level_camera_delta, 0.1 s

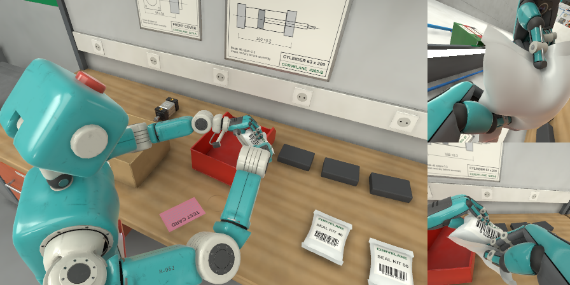R 98 524 559, -34 71 62, 88 0 47, 0, tips 13 27 83, 17 34 83, 5 30 83, -6 28 38, -14 27 34. L 123 529 625, 76 63 -13, -63 78 7, 0, tips 5 -23 83, 13 -30 82, 6 -35 86, -8 -29 81, -18 -30 72. Camera 777, 0 66 75, 100 1 0

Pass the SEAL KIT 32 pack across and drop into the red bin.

R501498498500500500541t497477499i499524500m500528500r500499506l500499504 L500500500500500500501t507480493i499509496m498510494r500501500l500500500
